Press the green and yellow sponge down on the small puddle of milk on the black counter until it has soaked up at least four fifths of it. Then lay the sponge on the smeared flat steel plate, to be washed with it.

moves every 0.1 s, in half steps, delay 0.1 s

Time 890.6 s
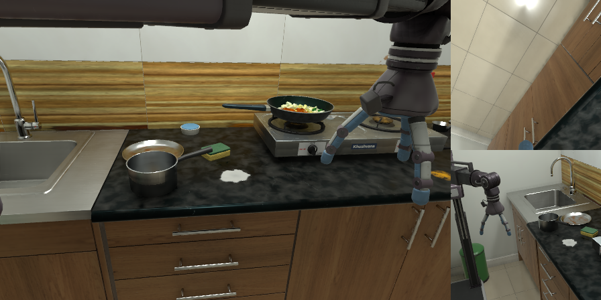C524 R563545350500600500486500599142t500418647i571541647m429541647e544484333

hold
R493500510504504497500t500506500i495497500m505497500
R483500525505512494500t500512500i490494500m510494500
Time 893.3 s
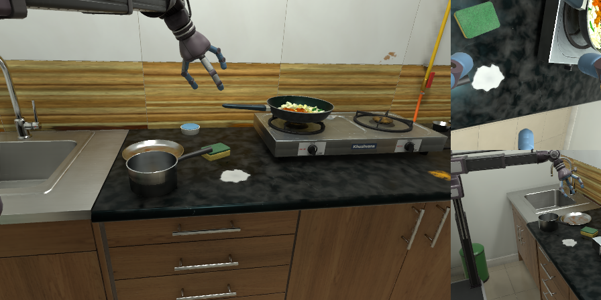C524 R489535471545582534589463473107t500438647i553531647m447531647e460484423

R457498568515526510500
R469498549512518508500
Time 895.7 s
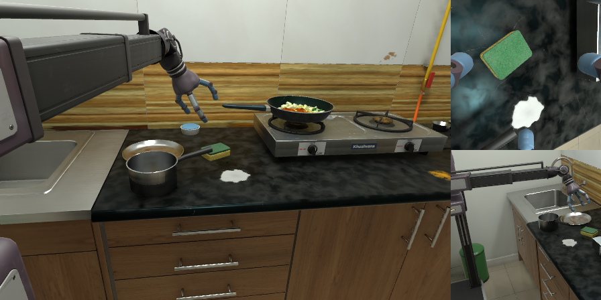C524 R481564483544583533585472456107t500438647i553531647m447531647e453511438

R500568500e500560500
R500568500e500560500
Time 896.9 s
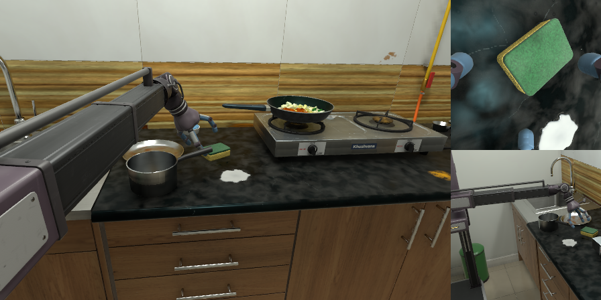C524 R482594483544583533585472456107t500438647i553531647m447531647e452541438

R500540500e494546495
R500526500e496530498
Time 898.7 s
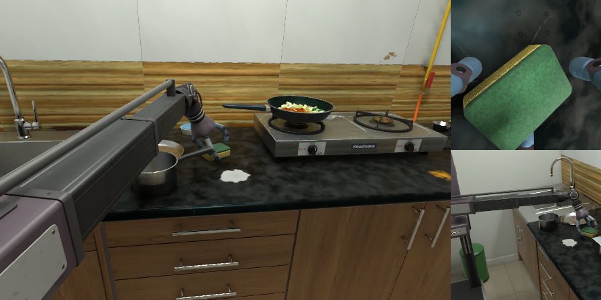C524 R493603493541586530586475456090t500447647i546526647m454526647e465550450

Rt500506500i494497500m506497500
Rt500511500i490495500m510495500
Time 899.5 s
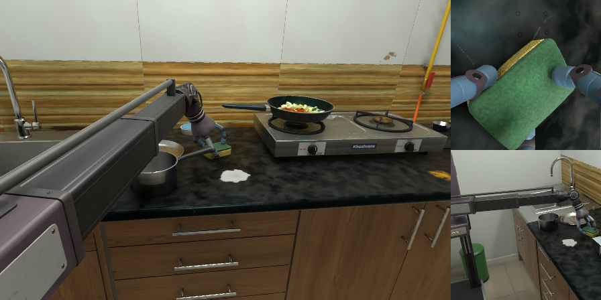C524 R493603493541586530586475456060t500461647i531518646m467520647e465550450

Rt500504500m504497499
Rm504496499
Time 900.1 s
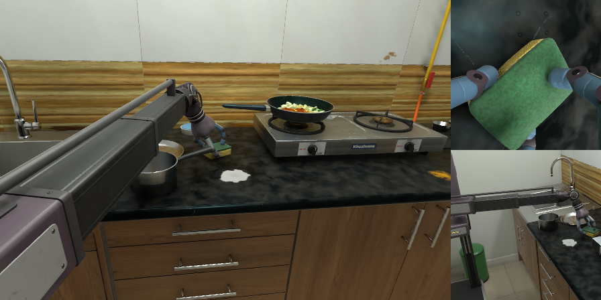C524 R493603493541586530586475456056t500462647i528516646m468520647e465550450

hold
R500494500
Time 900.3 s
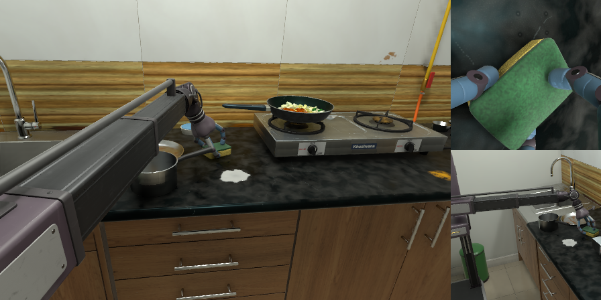C524 R493603493541586530586475456055t500463647i528516646m468520647e465550450

R500482500e500482500
R500464500e500466500
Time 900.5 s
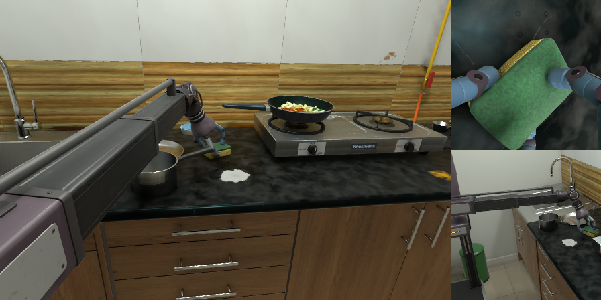C524 R493603493541586530586475456055t500463647i528516646m468520647e465550450

R501450498e500452500
R501448498e500448500
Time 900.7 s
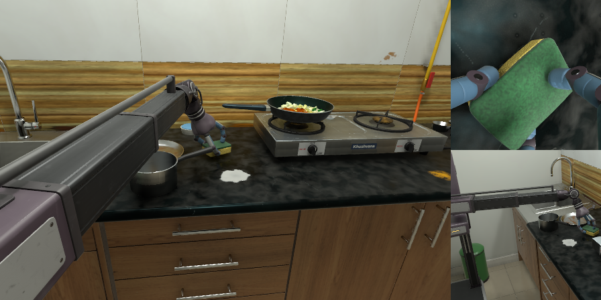C524 R493600493541586530586475456055t500463647i528516646m468520647e465548450

R501460498e500460500
R500478500
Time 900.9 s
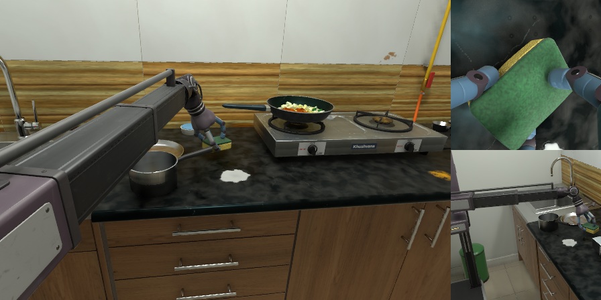C524 R493596493541586530586475456055t500463647i528516646m468520647e465543450

hold
hold
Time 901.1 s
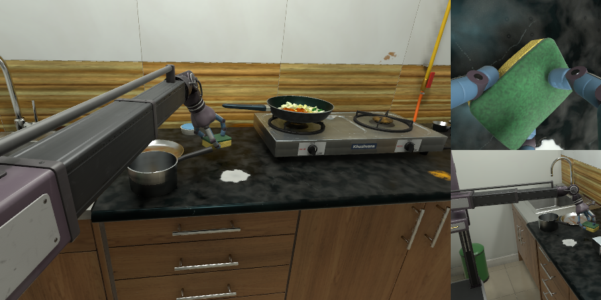C524 R493594493541586530586475456055t500463647i528516646m468520647e465541450

hold
R523500498500494500500
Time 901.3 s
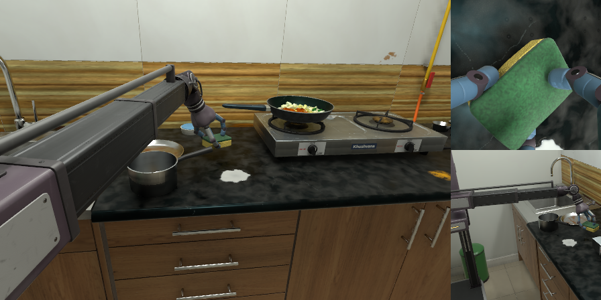C524 R493594493541586530586475456055t500463647i528516646m468520647e465541450

R552498494501486498500
R590496489502474496500
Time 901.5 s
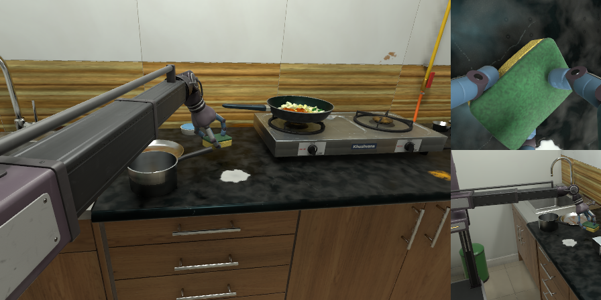C524 R494594493540586531587475457055t500463647i528516646m468520647e465541450

R615494483504466496500
R622492474504458496500
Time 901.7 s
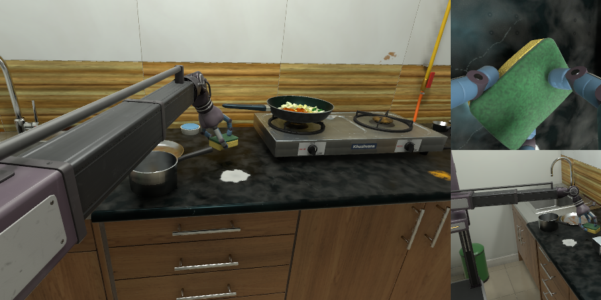C524 R502594492539586534589474463055t500463647i528516646m468520647e471541448

R617492466506454496500
R597494457506452496500
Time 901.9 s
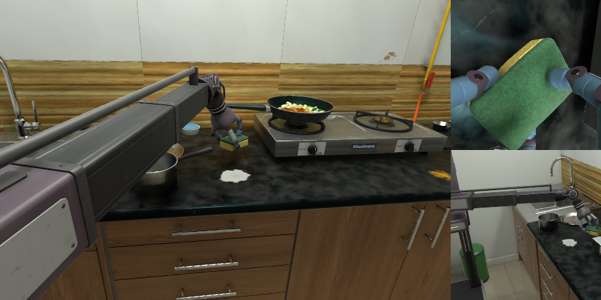C524 R512593490535585539593473474055t500463647i528516646m468520647e482541443

R577494449504450497500
R552496441503450499500
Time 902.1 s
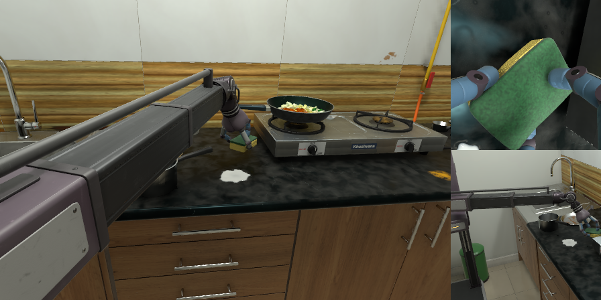C524 R519593487530584545595473486055t500463647i528516646m468520647e492541437

R529498432500450500500
R501500425500452500500
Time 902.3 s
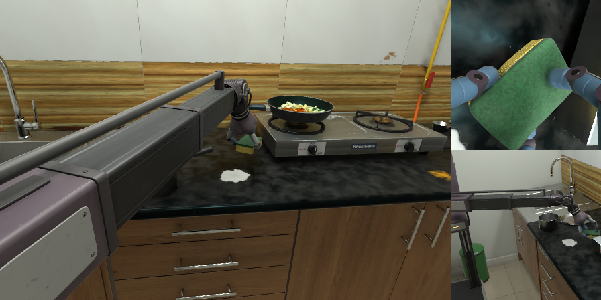C524 R523592483524584549596473499055t500463647i528516646m468520647e499541430

R479504416497452501500
R453506410496452500500
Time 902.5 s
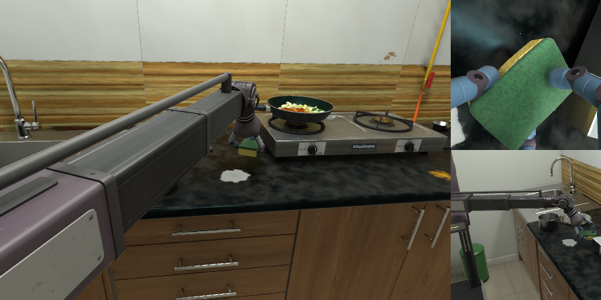C524 R523592477517584552595473512055t500463647i528516646m468520647e504541423

R435506405495452502500
R426506410495458502500
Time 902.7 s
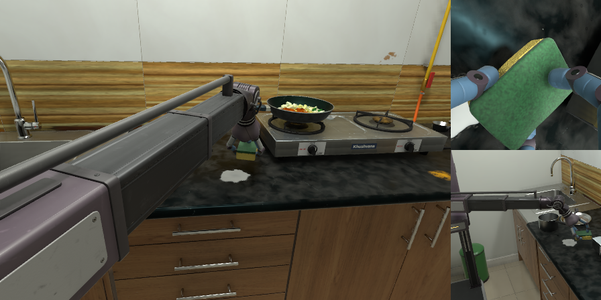C524 R520593469510584552593473525055t500463647i528516646m468520647e504541416

R425504421495464502500
R438504440496474500500
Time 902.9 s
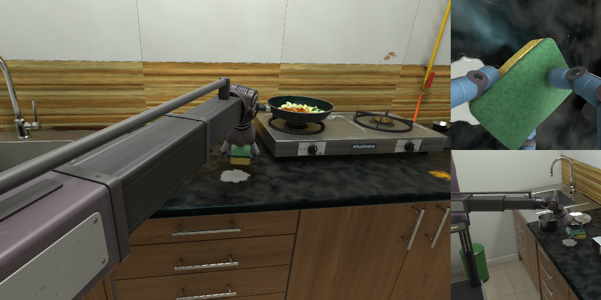C524 R513593462504585552590474536055t500463647i528516646m468520647e503541408

R452502458496482500500
R470502474
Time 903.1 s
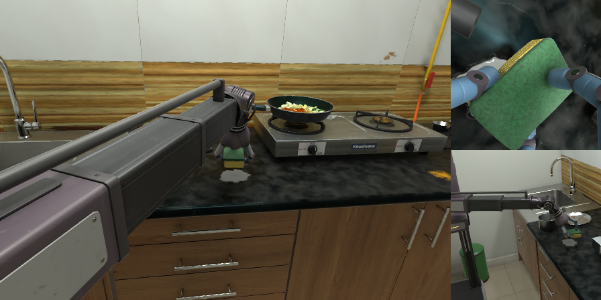C524 R508594457500586551587474543055t500463647i528516646m468520647e500541403

hold
R496500496500498500500
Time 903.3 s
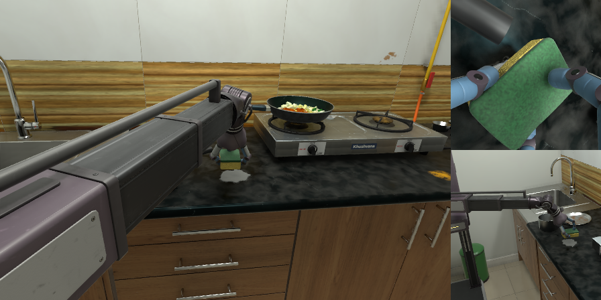C524 R506594455499586551585475545055t500463647i528516646m468520647e498541401

hold
hold
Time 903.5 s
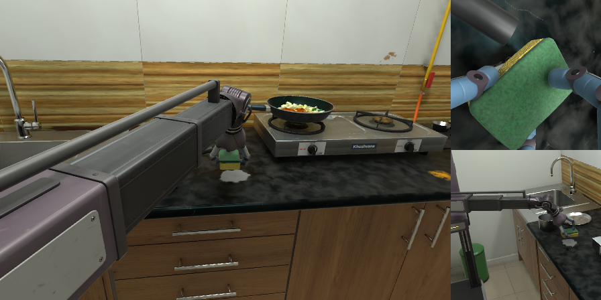C524 R505594455499586551585475546055t500463647i528516646m468520647e497541400

hold
R500506500
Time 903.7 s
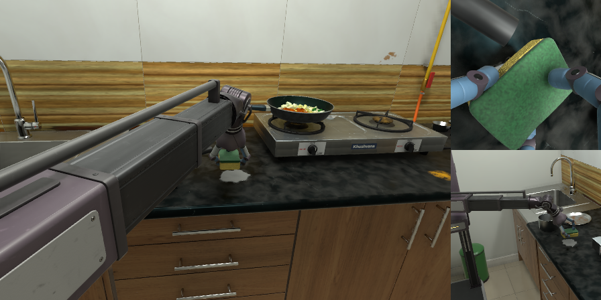C524 R505594455499586551585475546055t500463647i528516646m468520647e497541400

R500518500e502520501
R500538500e502536501
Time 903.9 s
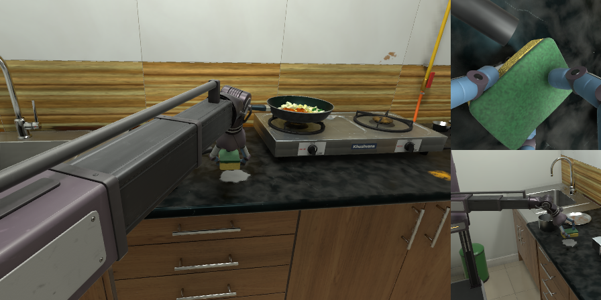C524 R505594455499586551585475546055t500463647i528516646m468520647e497541400

R500552500e502550501
R501556498e502556501
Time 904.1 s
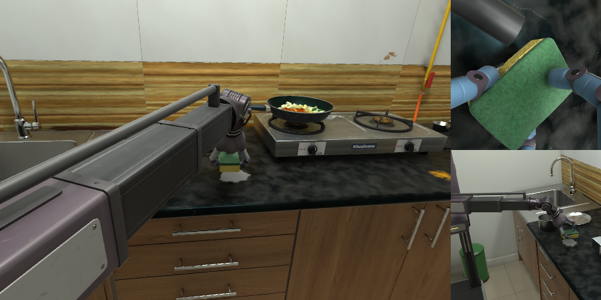C524 R505597455498586551585475546055t500463647i528516646m468520647e497543400

R501548498e502548501
R501530498
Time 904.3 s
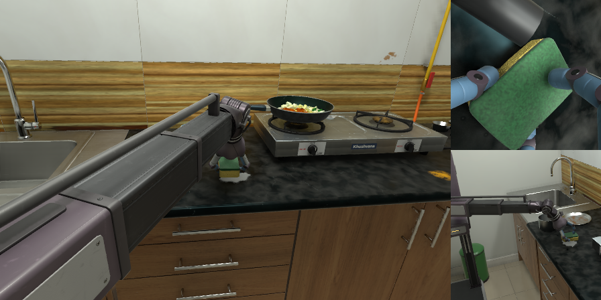C524 R505602455498586551585475546055t500463647i528516646m468520647e497548400

R500514500
hold
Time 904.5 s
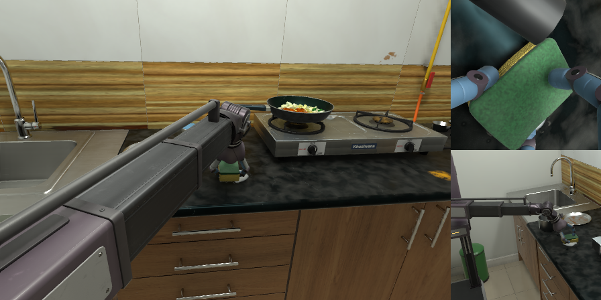C524 R505604455499586551585474546055t500463647i528516646m468520647e498551400

hold
hold
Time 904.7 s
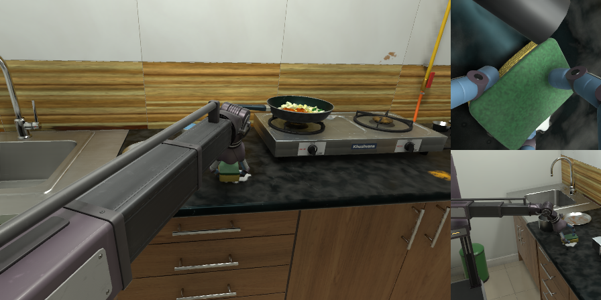C524 R505604455499586551585474546055t500463647i528516646m469520647e498551400

hold
hold
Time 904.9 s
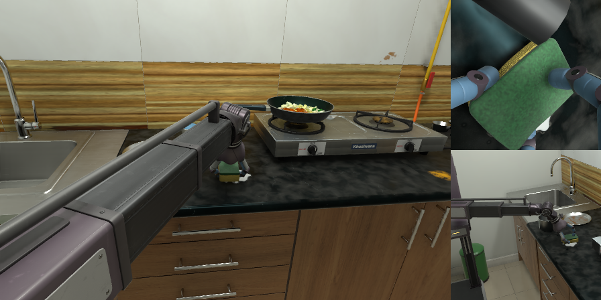C524 R505604455499586551585474546055t500463647i528516646m469520647e497551400

hold
hold
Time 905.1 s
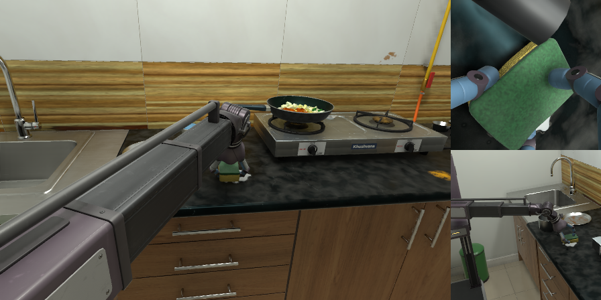C524 R505604455499586551585474546055t500463647i528516646m469520647e497551400

hold
hold
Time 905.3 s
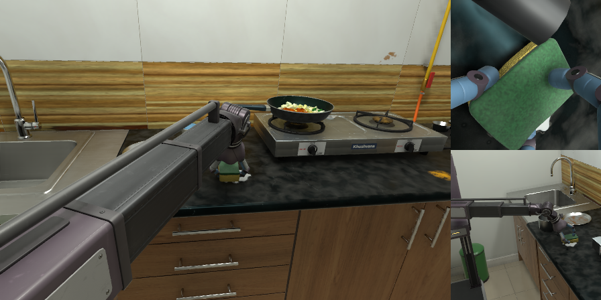C524 R505604455499586551585474546055t500463647i528516646m469520647e497551400

R504500500
R509500500
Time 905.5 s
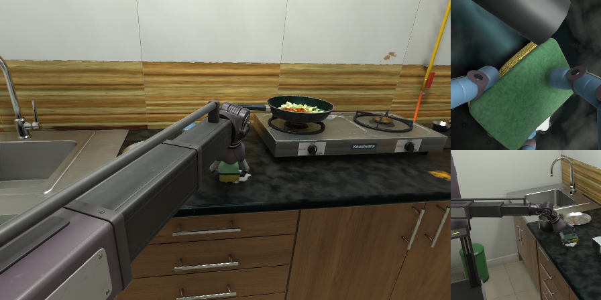C524 R505604455499586551585474546055t500463647i528516646m469520647e497551400

R517500502
R523500503i499500500
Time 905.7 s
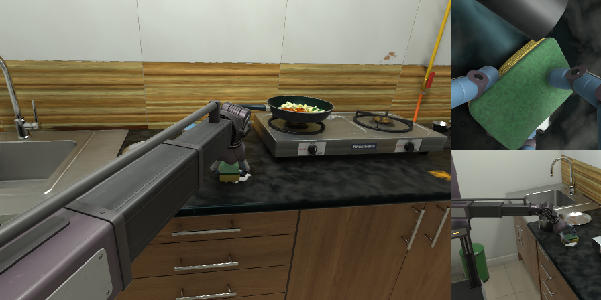C524 R506604455498586551585474546055t500463647i528516646m469520647e498551400

R526500502
R527500500
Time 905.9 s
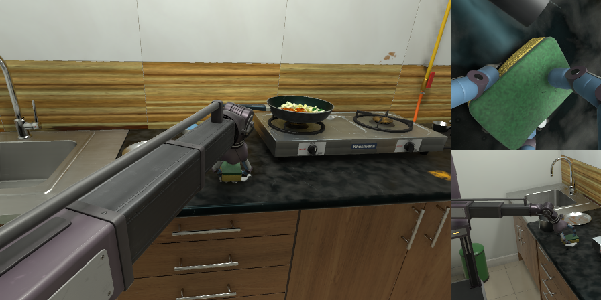C524 R508604455498586551585474546055t500463647i528516646m469520647e499551400

R524500501
R520500501
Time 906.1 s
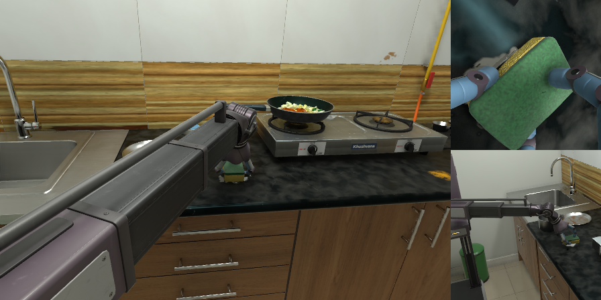C524 R510604455498586551585475546055t500463647i528516646m469520647e501551401

hold
hold
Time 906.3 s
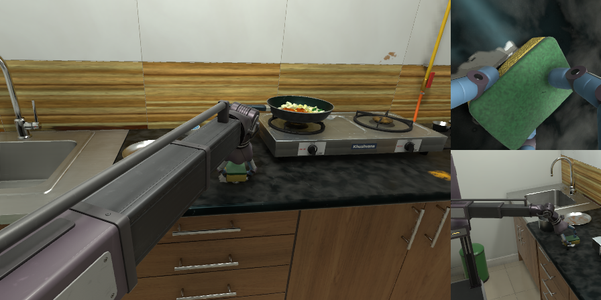C524 R511604455498586551585475546055t500463647i528516646m469520647e503551401

hold
hold
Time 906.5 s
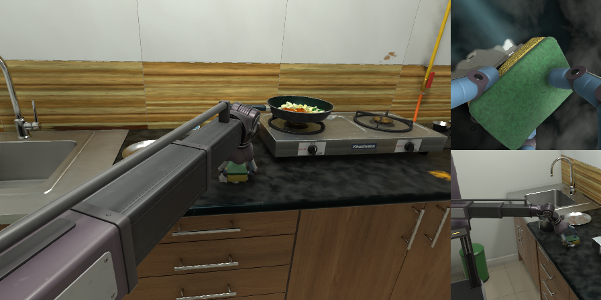C524 R512604455498586551585475546055t500463647i528516646m469520647e503551401

hold
hold
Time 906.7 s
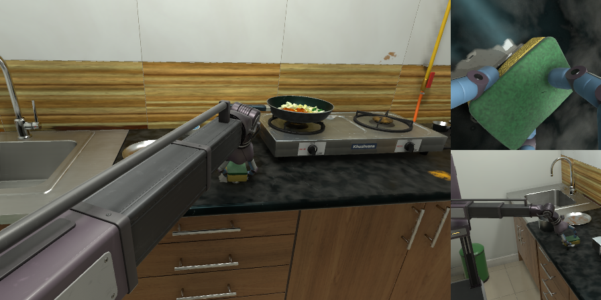C524 R512604455498586551585475546055t500463647i528516646m469520647e503551401

hold
hold
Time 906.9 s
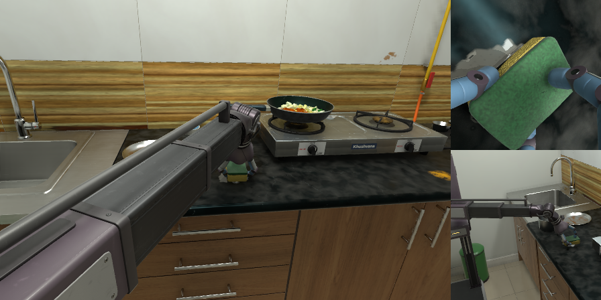C524 R512604455498586551585474546055t500463647i528516646m469520647e503551401

hold
R502496501
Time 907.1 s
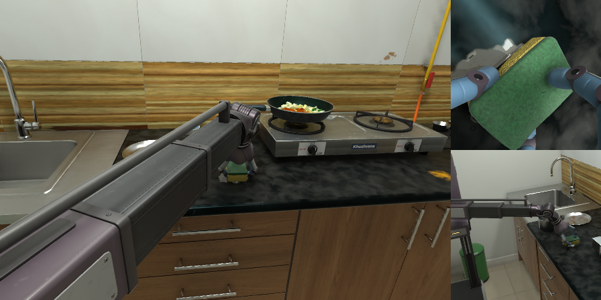C524 R512604455498586551585474546055t500463647i528516646m469520647e503551401

R502486501e502484501
R502468501e502468501
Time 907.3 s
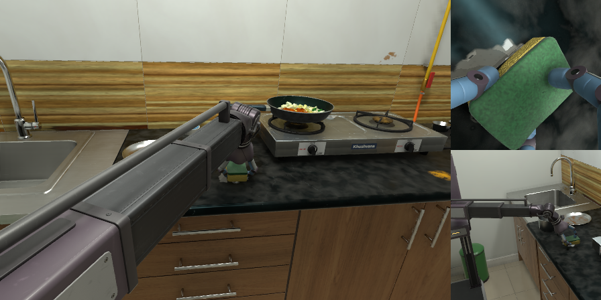C524 R512604455498586551585474546055t500463647i528516646m469520647e503551401

R500450500e501454498
R498432499e501444494
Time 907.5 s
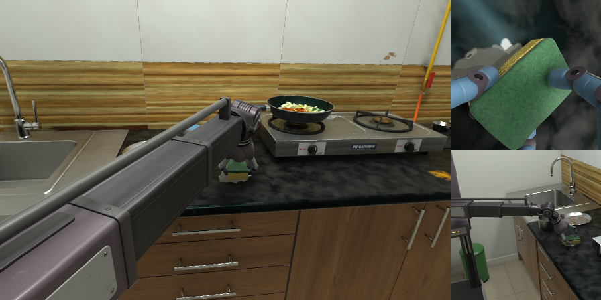C524 R512602455499586551585475546055t500463647i528516646m469520647e503550401

R498426499e500440491
R500428500e501440494
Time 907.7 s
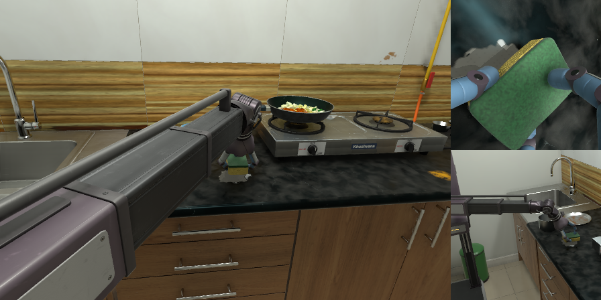C524 R512597455498586551585474546055t500463647i528516646m469520647e503545401

R500428500e502440496
R500428500e501440498
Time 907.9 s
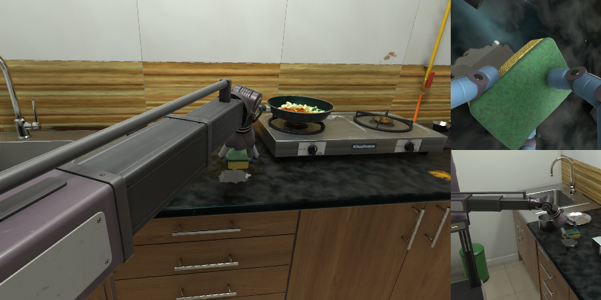C524 R512592455498585552585474545055t500463647i528516646m469520647e503540400

R500430500e501440498
R500434500e502440501
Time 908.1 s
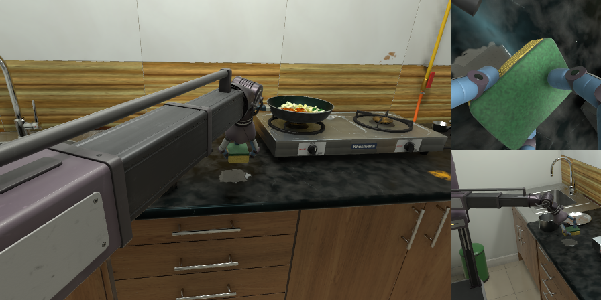C524 R512586455498585552585474545055t500463647i528516646m469520647e503535400

R500444500e501440507
R500462500e501458507
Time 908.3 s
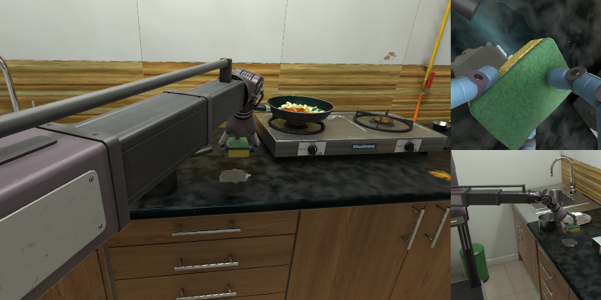C524 R512582455498585552585474545055t500463647i528516646m469520647e503530400

hold
hold
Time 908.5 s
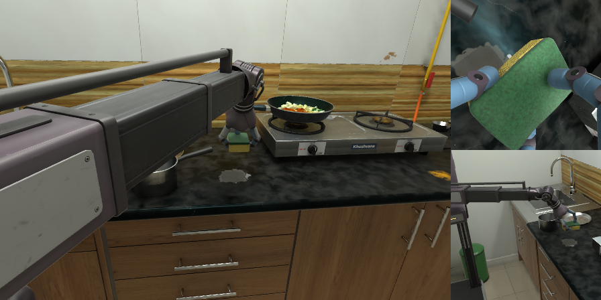C524 R512578455498586551585474546055t500463647i528516646m469520647e503526401

hold
R494500521
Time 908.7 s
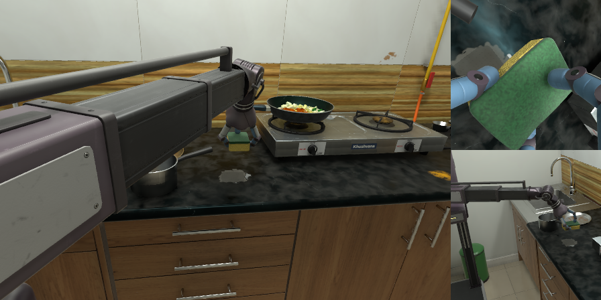C524 R512578455498586551585475546055t500463647i528516646m469520647e503525401

R485498544502500501500
R471496577
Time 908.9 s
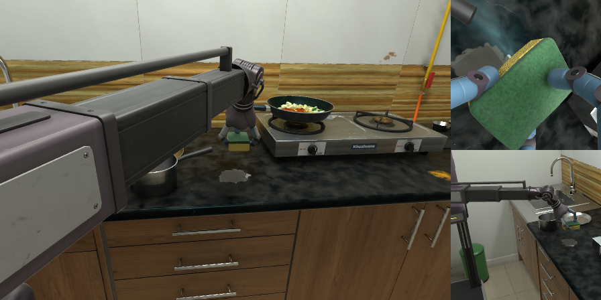C524 R511578457498586551585475546055t500463647i528516646m469520647e503525401

R457496597504500500500
R439494606504500500500
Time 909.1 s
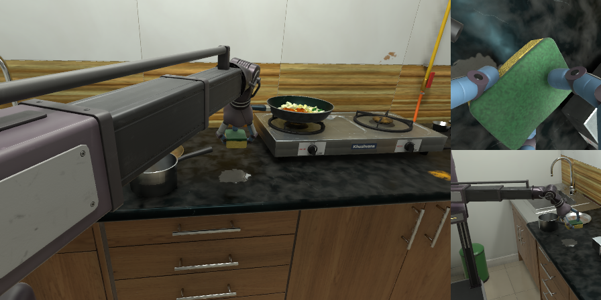C524 R509578463498586551585475546055t500463647i528516646m469520647e502525406

R424494605506500501500
R409494593506502501500
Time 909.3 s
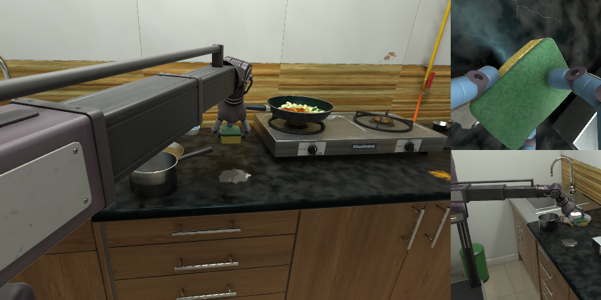C524 R504577471498585552585474545055t500463647i528516646m469520647e498525414

R397494578
R384494559504502500500
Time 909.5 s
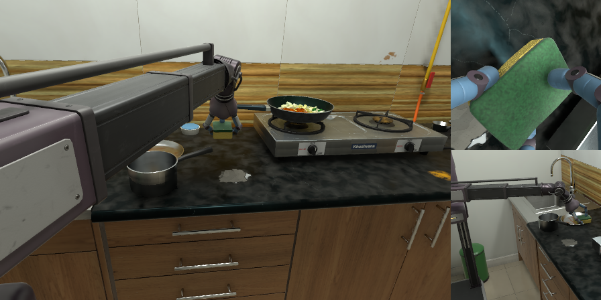C524 R497577479498584554586473545055t500463647i528516646m469520647e493525421

R377496542
R371498526
